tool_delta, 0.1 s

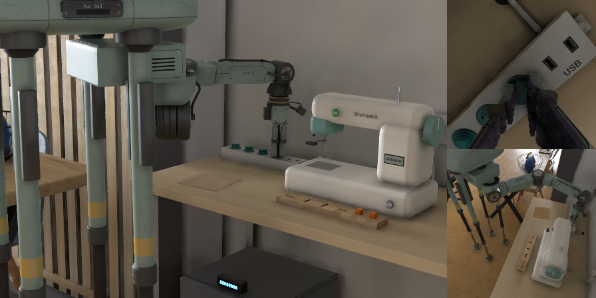R 177 533 2195, 0 100 1, 8 1 -100, 13. Base. Camera 589, 0 24 97, 100 -1 0

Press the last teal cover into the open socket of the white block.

R500500499500500500513
